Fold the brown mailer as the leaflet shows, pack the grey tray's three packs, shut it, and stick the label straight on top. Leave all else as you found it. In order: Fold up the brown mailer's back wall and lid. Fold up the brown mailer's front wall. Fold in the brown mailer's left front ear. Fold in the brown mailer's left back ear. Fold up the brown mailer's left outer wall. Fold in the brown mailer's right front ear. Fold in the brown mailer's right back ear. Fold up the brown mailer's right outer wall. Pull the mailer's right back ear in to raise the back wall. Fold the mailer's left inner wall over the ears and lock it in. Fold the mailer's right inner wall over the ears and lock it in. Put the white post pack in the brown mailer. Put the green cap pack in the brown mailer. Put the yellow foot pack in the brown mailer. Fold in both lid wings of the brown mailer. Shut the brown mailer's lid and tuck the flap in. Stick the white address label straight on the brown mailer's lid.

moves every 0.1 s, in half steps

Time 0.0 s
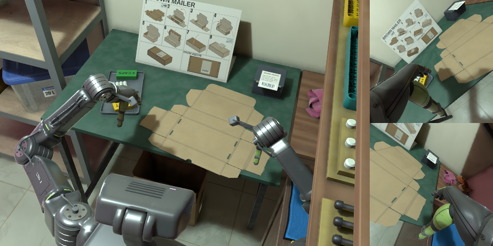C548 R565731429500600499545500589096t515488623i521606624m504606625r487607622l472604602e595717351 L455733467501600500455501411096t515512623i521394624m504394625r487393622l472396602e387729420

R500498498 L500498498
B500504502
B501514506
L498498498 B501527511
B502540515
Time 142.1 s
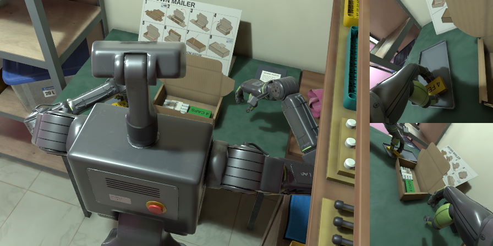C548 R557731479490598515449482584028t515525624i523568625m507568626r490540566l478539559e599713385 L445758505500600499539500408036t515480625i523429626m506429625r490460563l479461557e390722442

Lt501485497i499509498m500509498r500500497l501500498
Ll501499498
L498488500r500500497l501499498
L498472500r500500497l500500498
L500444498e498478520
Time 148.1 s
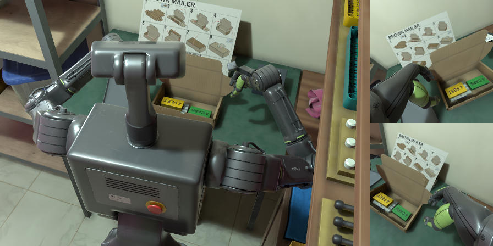C548 R545719486464592516521491597034t515522624i523571625m507571626r490540566l478539559e590718399 L471720508535593492471503404047t515484625i524423626m507422626r490460566l479461559e391712451

R499484574494526512500 L501474580498500484500
R509492592498512506500 L529488588
R513498574 L535496566
R506498534 L520498528
hold
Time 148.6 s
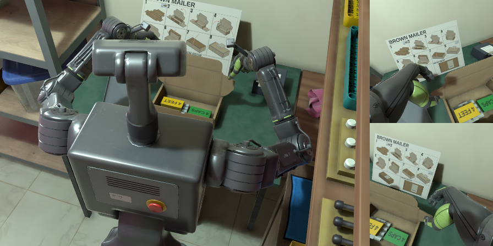C548 R546717505461590517533496594034t515522624i523571625m507571626r490540566l478539559e583715412 L475717527542590490471503404047t515484625i524423626m507422626r490460566l479461559e400709458

hold
hold
hold
hold
R502500500 L504500502
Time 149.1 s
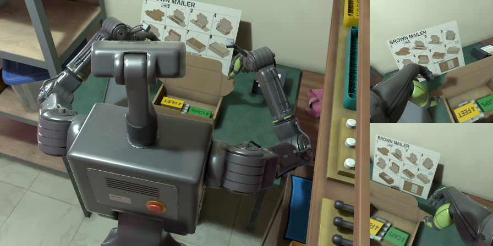C548 R546717505461590518533496594034t515522624i523571625m507571626r490540566l478539559e583716412 L475717526542591491471504404047t515484625i524423626m507422626r490460566l479461559e400709458

L504500500
R502498498
hold
hold
R498512498t500503500i500497500m500497500 L500512498t500497500i500503500m500504500
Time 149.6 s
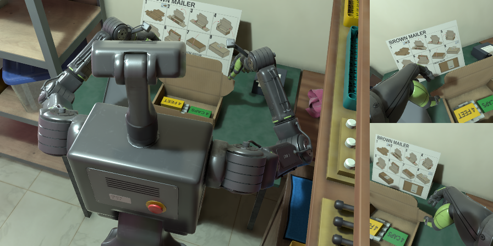C548 R547717505461590518533495594034t515522624i523571625m507571626r490540566l478539559e583716412 L475717527542591491471504404047t515484625i524423626m507422626r490460566l479461559e401709458

R498526498t500505500i500495500m500494500 L500528498t500495500i500506500m500506500
R498532496t500505500i500495500 L500534496498498500500t500495500m500506500
R498532496t500505500i500495500m500494500 L500530496t500495500i500506500m500506500
R496532498t500504500i500495500m500494500 L500530496t500495500i500506500m500506500
R498528498t500504500i500495500m500494500 L500528498t500495500i500506500m500506500
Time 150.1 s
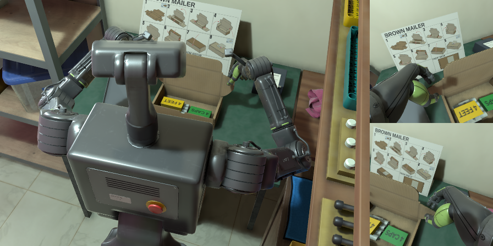C548 R546727505461590518533495594018t515530624i523563626m507562626r490540566l478539559e582720409 L475727527542590491472503404030t515477625i524432626m507432626r490460566l479461559e400713455

R498518498t500504500i500495500m500494500 L500518498t500495500i500506500m500507500
Rt500504500i500495500m500494500 L500506498t500495500i500506500m500507500
Rt500504500i500494500m500494500 Lt500495500i500506500m500507500
Rt500504500i500494500m499494499 Lt500494499i500506499m500507499
Rt500504500i500494500m499495499 Lt500495499i500506499m500507499
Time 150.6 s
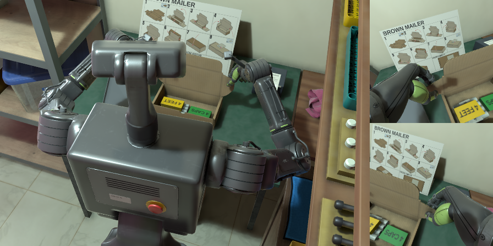C548 R546728505461590518533495594004t515535624i524555626m506553626r490540566l478539559e582721408 L476729527542590491472503404012t515469624i524441625m507443626r490460566l479461559e400714455

Rt500504500i500494500 L500498498t500495500i500506500m500506500
R500498498t500501500i500497500m500499500 Lm500505500
Rt500507498i499496498m500496498 Lt500496500i500505500m500504500
Rt501515494i498494496m500493496r500500497l501500497 Lt500495500i500504500
R498500496498504502500t502521492i498493496m499491495 L500498496500496500500t500495500
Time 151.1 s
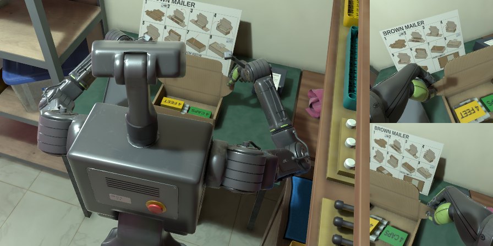C548 R546728505461590518533496594000t515538624i523551626m507551625r490540564l479539558e582721408 L476729527542590491473503404001t515464625i524448626m507448626r490460566l479461559e400714455

R492500488492520504500t502519492r500500497 L502498486494480500500t500493498i499503499m499504498r500500499
R486498482488536506500t502520492i498491496m499490495r500500497l501501497 L502500476486464502500t501487495i498506497m499508496r500500497l500500498
R482500480486542506500t503519493 L504500470482458502500t502481492i497509496m498511494
R476500480486544508500m499489495r500500497 L508500468482456502500t504482492r500500497l501500497
R472500482486544510500i498492497r500501497l500500498 L516500470484456502500t506481493m499513493r500500497
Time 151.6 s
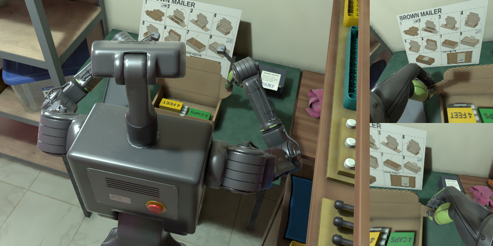C548 R543729501462590521564509577000t513539624i523550625m505552626r490540560l479540554e576723411 L475729521542590495508490401000t511462623i522450625m504448626r490460562l479461557e402715454

R468500486486544510500 L522502470484456500500i499508497l501500498
R462502488486544510500t506519493m501488494r500501498l500500498 L528504468484456498500r500500497l500500498
R460504490488544510500t506519493i497489496r500501498l500501498e452502534 L532504468484458498500i498511495m502511494l500500498e546504512
R458506492490544510500t503520492m500491495 L534506468484458498500t504480492i497512495m502509495r500500497l500500498
R456508492494542510500 L536508468488458496500
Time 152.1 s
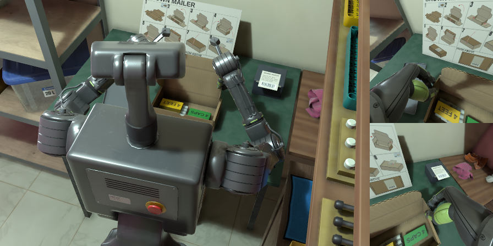C548 R537728498466590528589522540001t518538624i524556627m507551625r490541557l479541551e565724419 L478729516544590503550478416001t519463624i524444627m507450625r491460559l479461554e412717456

R452514488502538508500r499501499l500501499e464506514 L538514462496462492500r499499498l500499498
R450522482512532506500e478512500 L536520458506468488500
R454532474524524500500 L530532452520476484500
R456542466534516496500 L522544448530486482500r500499499l500499499
R466548464538510496500e489560432 L512550450532490482500
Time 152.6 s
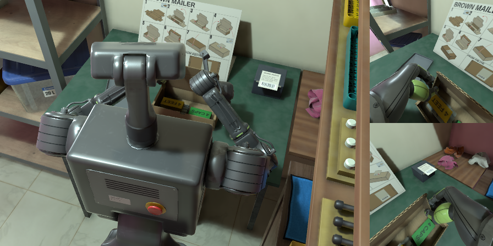C548 R531734492481581556598513515001t521541623i524562628m505550625r490542556l478542551e560730415 L480734507548581534571487431002t521461624i525440628m508448626r490459557l478459552e414726449

R478552464536508498500e499554424 L500554456530492480500
R492554466534502502500 L490556466528498478500r500498499l500499499
R504548470532496504500 L482550476524504478500
R504530480520496504500 L488532486514506486500
R500510492508496502500t498518493i497485495r500501500 L496512492i497513495
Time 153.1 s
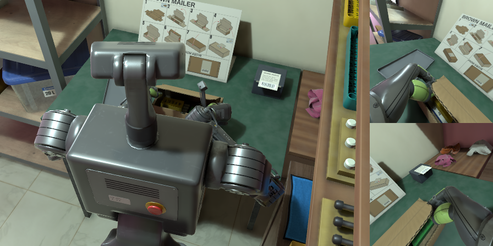C548 R531744485484564575599509514000t520539624i524557627m505550625r490542556l478542551e564740397 L476744502557564552572492431001t520463624i524445627m508449626r490457556l478458551e401736433

hold
Li497511496
Rt499515495i498490497m500493497 L502502498498502498500t498481493i498510496m497510495
R498500498t500505499i499497499m500498499 Lt498484495i498508497m497508496
Rt500499500i500501500m500501500 Lt498486496i498507498
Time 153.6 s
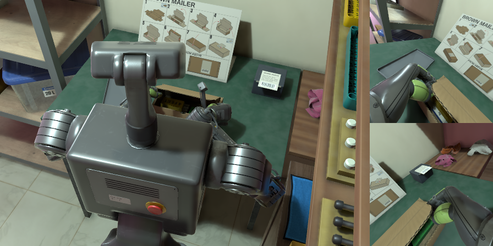C548 R531744485483564575599509515001t520538624i525558628m505551625r490543556l478541551e564740396 L476744502557564552572491431001t519462624i525444627m506449626r490457556l478458551e401736433

R500500498t500497500i500504500m500503500 L502502496t498488497m500507497
Rt500495500i500507501m500505500 Lt498490496m500506497
Rt497482500i498517498m500516500r500498503l500499503 Lt498490497
Rt497485500i498517496m501524500r500497504 Lt498491497i499507498m499506497
Rt496490500i499511498m501522498r500498506l501498506 Li499506498
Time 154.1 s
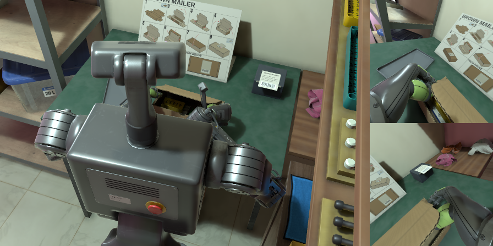C548 R531744485482564575598509515036t517522624i523575625m505571625r490540559l478540553e565740395 L477744502557564551572491431000t519463624i524446627m506449626r490457556l478458551e401736433

R500498498i500500499m501511499l501499503
Rt498499500m501499500 Lt499491497
Rm501495501r500500502l500500502 Lr500500501l500500501
Rt499500500i500498500r500500502
Rt499500500r500500502
R502498498r500500502l500500502 Ll501501500
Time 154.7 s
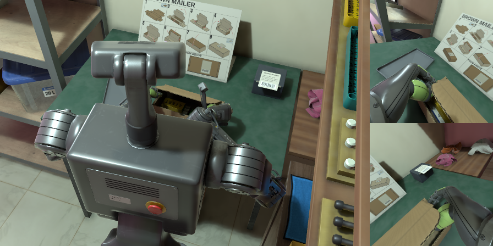C548 R531744485482564575598509515037t515521624i523573625m507573625r490540564l478539558e565740395 L477744502558564551572491431000t519463624i524446627m506449626r490457557l478458552e401736433

R502496494r500500502
R500488478500496496500l501500501
R498480462500492492500t501500500
R494476458500494494500e516496490
R492476460496494492500
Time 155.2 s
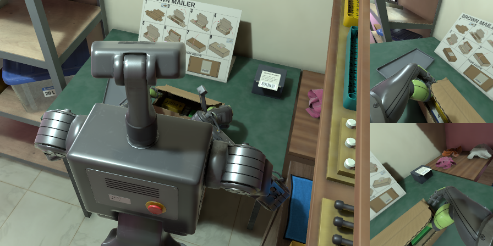C548 R531741479482564574598505519036t515521624i523572625m507573625r490540566l479539559e567740393 L477744502558564551571491431000t519463624i524446626m506449626r490457557l478459551e401736433

R496480472484490480500
R500486484470486466500
R502486492466486462500e490484548
R500486494466486464500e444520516
R500486492466486462500e400548487
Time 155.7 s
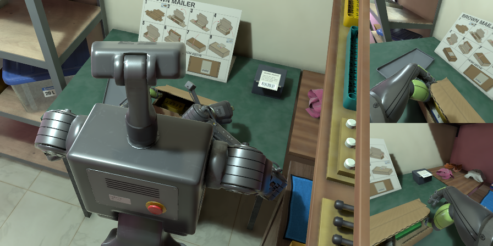C548 R531737474495584554593485532036t515521624i523572625m507573625r490540566l479539559e563739400 L477744502558564551571491431000t519463624i524447626m506449626r490457557l478459551e401736433

R500488488464484460500e390544483
R500486490464482458500e412526495
R502484492466478456500e440510502
R504474496476468462500e484500506
R504462500488458470500
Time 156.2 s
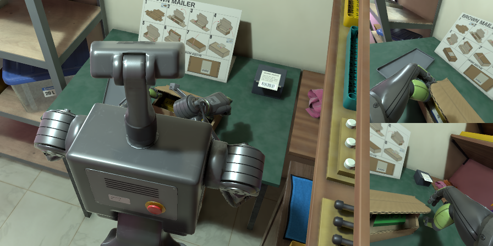C548 R532733471522594528574466558036t515521624i523572625m507573625r490540566l479539559e544745399 L476744502558564551571491431000t519463624i524447626m506449626r490457557l478459551e401736433

R506450504500450478500
R508444508508448486500
R506458506508462492500
R500482500504484498500
hold
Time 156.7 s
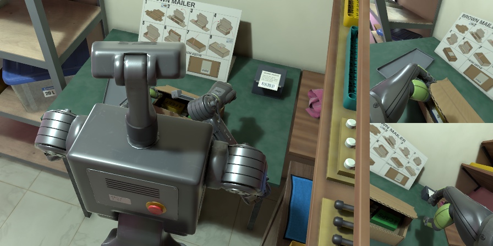C548 R534723473522590538545456578036t515521624i523572625m507573625r490540566l479539559e555742399 L477744502558564551571491431000t519463624i524447626m506449626r490457557l478459551e401736433

hold
R500498500500500500500
hold
R496500488500504500500
R480502458500518500500
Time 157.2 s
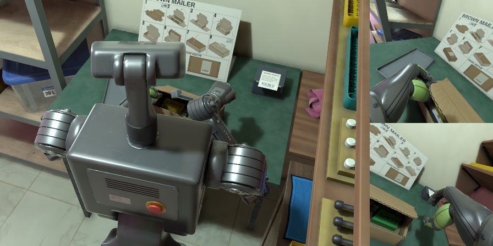C548 R533723472522590538545456578036t515521624i523572625m507573625r490540566l479539559e554743399 L477744502558564551571491431000t519463624i524447626m506449626r490457557l478459551e401736433

R460504444500520500500
R436504477502496500500
R424502515504470498500
R422500533504458498500
R432502529502460500500
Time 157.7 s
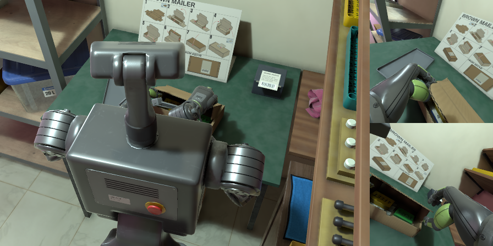C548 R516724470519589542536454581036t515521624i523572625m507573625r490540566l479539559e546744399 L476744502558564551571491431000t519463624i524447626m506449626r490457557l478459551e401736433

R458508510502476500500
R484512496
R496512488
R498510490
R500506494
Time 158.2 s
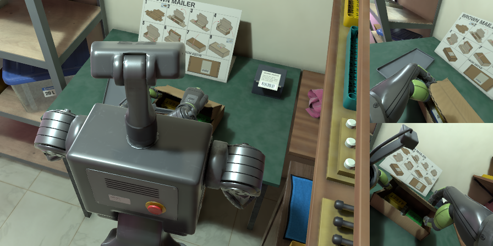C548 R510727470515588545528453584037t515521624i523573625m507573625r490540566l479539559e546745397 L476744502558564551571491431000t519463624i524447626m506449626r490457557l478459551e401736433

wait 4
Ri501499500
R500498496
hold
R500498496
hold
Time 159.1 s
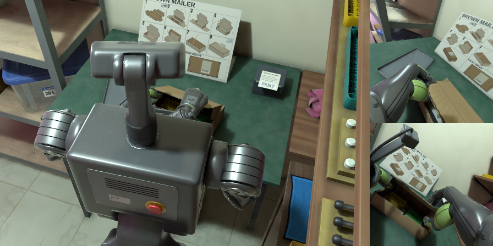C548 R510727470515588545528453584037t515521624i524573626m507573625r490540566l479539559e546746397 L476744502558564551571491431000t519463624i524447626m506449626r490457557l478459551e401736432

Ri499498499
Lt499494498i499502499m500504498
Lt500499500i500501500m500501500
L500498498t500501500i500498500m500498500
Ri500499500 Lt500503500i500496500m500496500
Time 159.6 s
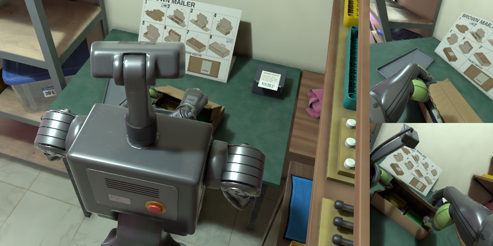C548 R510727470515588545528453584036t515521624i524572625m507573625r490540566l479539559e546746397 L476744502558564551571491431003t519465625i524446626m506448626r490457557l478459551e401736432

Lt499506500i501491500m500490500r500500501l500500501
Ri500500501 Lt498520500i500482500m500481500r500500503
Lt498528500i501471500m500471500r500502506l500502505
Lt498535500i500471500m500468500r500501504l500501504
Lt499524499i499473499m500476500r499500503
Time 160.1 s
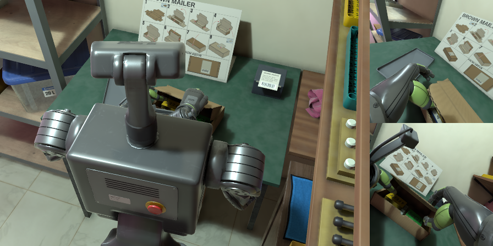C548 R510727470515588545528453584036t515521624i524573626m507573625r490540566l479539559e546746397 L476744502558564551571490431071t516499626i525413626m507413626r490458562l478460556e400736432

Lt499513499i499483499m500483499r500502503l500500502
Lr500502504
Ll500500502
Ll501500502
L500498498
Ri500499499
L498498498
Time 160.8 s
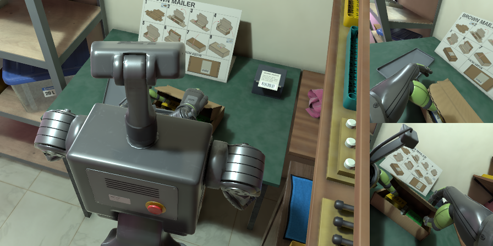C548 R510727470515588545528453584036t515521624i524572626m507573625r490540566l479539559e546746397 L476744502558564551571490431091t515506625i524400626m507401625r490460566l479460559e400736432

L498496496500504500500
L496490488502516502500e468482504
L492482476504526504500
L482474462504528506500
L468470462506526508500
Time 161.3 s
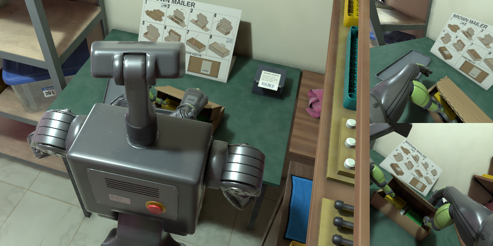C548 R510727470514588545528453584036t515521624i524572625m507573625r490540566l479539559e546746397 L474741497563565542560494420091t515506625i524400626m507401625r490460566l479460559e390731432

L446476494510524514500
L442484528510526522500
Ri499499501 L476484544510534528500
L512480548510540532500
L528478544510542534500
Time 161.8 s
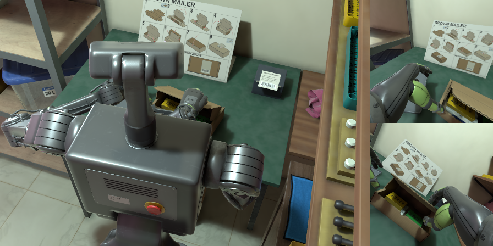C548 R509727470515588545528453584036t515521624i523573626m507573625r490540566l479539559e546746397 L466736503559575530532512406091t515506625i524400626m507401625r490460566l479460559e377718435

L530478542510542534500e512456552
L530478542512542534500e516454552
Ri501498499 L528478542512542534500
L528478542510542534500
R500502496 L532482536508542534500
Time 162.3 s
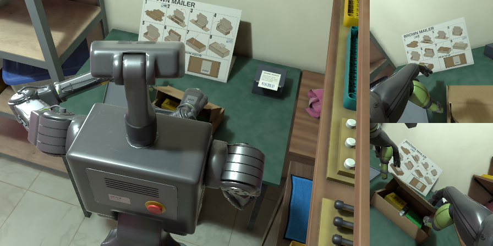C548 R510727470515588545528453584036t515521624i524571625m507573625r490540566l479539559e546745396 L473732515541589517487525404091t515506625i524400626m507401625r490460566l479460559e382706449

R498514490500502500500 L538494518504544536500
R494524482i499500500 L542506500498544536500
R492528480i499500500 L542508494496544536500
R492528482500502500500e508506480 L542508492496546536500
R494530484i500499500e508506482 L542510494498546536500
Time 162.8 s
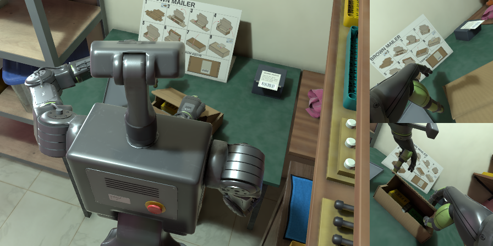C548 R507733466515588545529453583037t515521624i523573625m507573625r490540566l479539559e547747391 L483733516514599504442511419091t515506625i524400626m507401625r490460566l479460559e395697461

R496532486e508508478 L544510494498544536500
R496532486e508506476 L544510492496544536500
R498532488e510504476 L548512490496544536500
R498534490e510504478 L560518482498542534500
R498534492e510504480 L572524471498538528500
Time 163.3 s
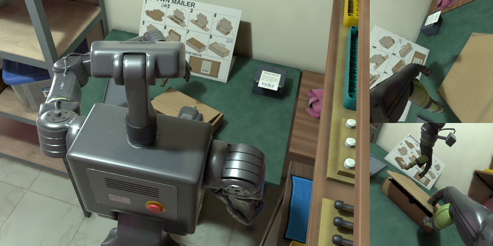C548 R506742464516588545529453583036t515521624i524572625m507573625r490540566l479539559e549749385 L496738514481598502415484450091t515506625i524400626m507401625r490460566l479460559e417691469

R498534492e510502482 L580530461498530516500
R498530494m499499500 L572534457498520506500
Ri501499500 L540534470500516500500
R500502498i501500500 L512530484502514496500
Ri500501500m500498500 L500528492502514494500
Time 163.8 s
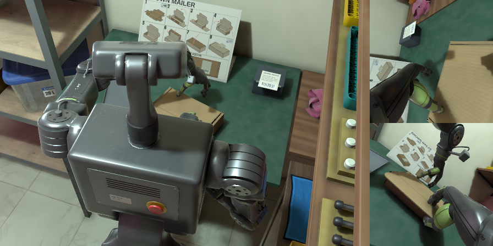C548 R506748463516588545529453583036t515521624i524571625m506573625r490540566l479539559e550749382 L510747506475597506408478469091t515506625i524400626m507401625r490460566l479460559e430694468

L498526492502512494500
hold
L498506496t500498500
Rm500501500
Lt501496501
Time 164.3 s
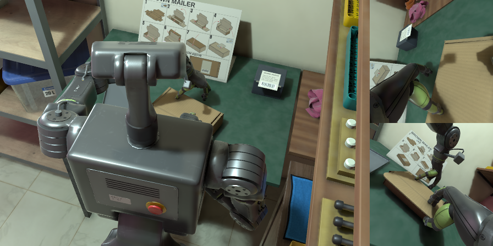C548 R506748463516588544529453583036t515521624i524573625m506572625r490540566l479539559e551749382 L510750506477597508406480474093t514509623i524400626m507401625r490460566l479460559e429696468

R498498500 Lt502495501
Lt502494501
R508500500500494500500
R520504504500486500500 Lt502493502
R528504506500480500500
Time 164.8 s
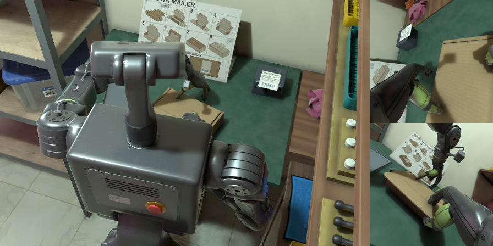C548 R509749463513588545523453585037t516521624i524573625m506573625r490540566l479539559e555748381 L510750506477597508406480474091t514507624i524400626m507401625r490460566l479460559e429696468

R532502508500478502500
R532500510500478502500t499501500 Lt503494502
R528498510500478500500
R518498506500486500500 L498496494500496500500
R508498502500494500500 L498488488500488500500t504495501
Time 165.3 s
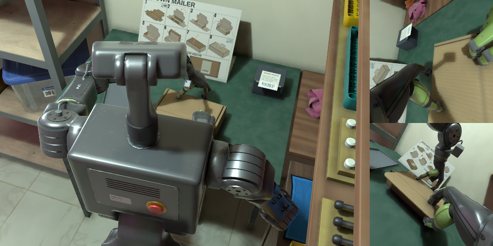C548 R516749466504588547509453588037t515521624i524573625m506573625r490540566l479539559e571742379 L510749505476597507406479472088t515503625i524400626m507401625r490460566l479460559e429696468

L500488486500482502500
Rt500502500m500499500 L502492488498478504500t502499500
L506502490500486500500t499504499
Rm501498500 L504514492502500494500t498505499
L498514494502504494500
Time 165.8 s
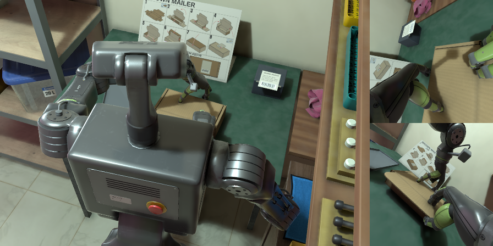C548 R516749466504588547508453588036t515522625i524573625m507573625r490540566l479539559e572742378 L511750502476597505409479463091t515507624i524400626m507401625r490460566l479460559e430696468

hold
Lt500498500
hold
Rm499499500 Lt500497500
Lt501496501
Rt500500499
R496498500 Lt501495501
Lt501495501
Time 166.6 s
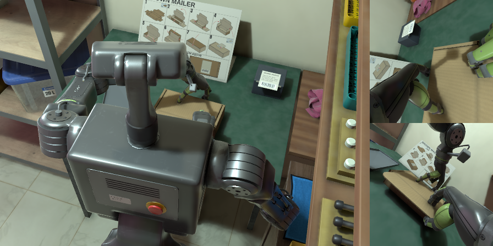C548 R515749466504588547508453588036t515521624i524573625m506572625r490540566l479539559e571742379 L511750502476597505410479463092t514508624i524400626m507401625r490460566l479460559e429697468

hold
Lt501494502
hold
R498496498500504500500t500501501
R494488494500512500500 Lt501493502
R488484486500518500500
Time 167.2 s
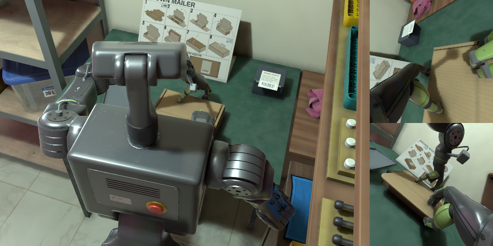C548 R515748465507588546513453587036t515521625i524573625m506572625r490540566l479539559e569743379 L511750502476597505410479463092t514507624i524400626m507401625r490460566l479460559e429697468

R482484470500516500500m500501500e462518500
R482494462500510500500e476512490 Lt502493501
R488514474502504498500 L498506498502502496500t502493501
R498530492504502498500t500499500
R502536506506500498500 L498506500502500494500t502492501
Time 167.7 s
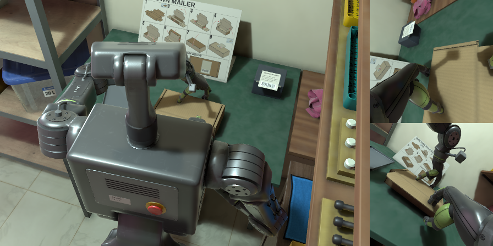C548 R512751460511587548519451585036t515522625i524573625m506573625r490540566l479539559e563746376 L511750502477597505409480463091t514507624i524400626m507401625r490460566l479460559e429697468

R506536514508500498500 L498508500502500494500
R508538520504500500500 L498510498
R508538522500500500500 L498510496502500496500i500501500
Rm501500502 L498512498t505492502
R502514504m501501503
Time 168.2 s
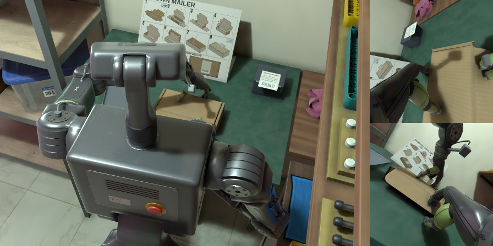C548 R513755463511584553518446582035t515521625i523572625m506570624r490540566l479539559e565745374 L511749503478597507409483462091t511506624i522399625m507401625r490460566l479460559e428697468

R498492488490500502500 Lt507492502i502502500
R488472476484500502500i500501501m500503503e488504512 Lt508492502
R472466472482500504500e470508522 Lt508491502i503502500
R458470470482498504500e452514524 L498512494500502496500t508491502i502502501
R450478470482498504500m500499499e442518520 Lt508490502
